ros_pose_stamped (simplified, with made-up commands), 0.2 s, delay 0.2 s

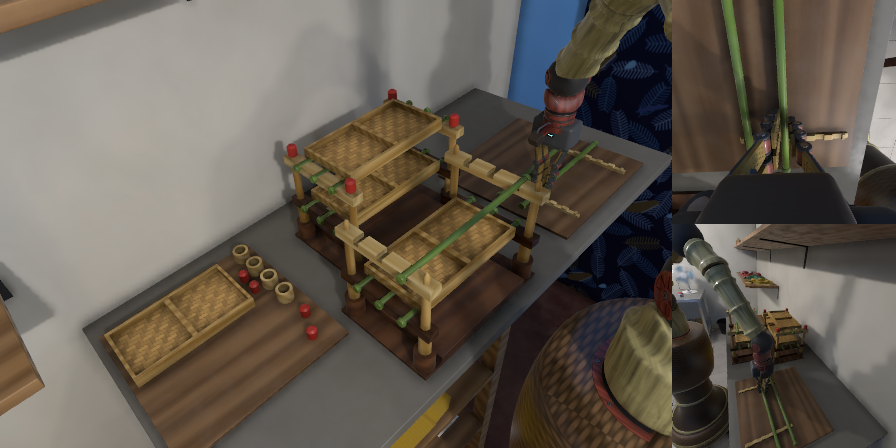R 458 -442 34, 0 0 -100, -100 -1 0, 11. Base. Camera 25 516 811, 60 -44 -67, -66 -74 -10
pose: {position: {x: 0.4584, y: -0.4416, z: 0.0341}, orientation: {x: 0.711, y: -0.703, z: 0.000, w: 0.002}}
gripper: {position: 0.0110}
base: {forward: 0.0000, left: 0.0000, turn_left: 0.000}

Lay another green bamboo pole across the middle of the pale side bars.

pose: {position: {x: 0.4585, y: -0.4418, z: 0.0435}, orientation: {x: 0.711, y: -0.703, z: 0.001, w: 0.002}}
gripper: {position: 0.0000}
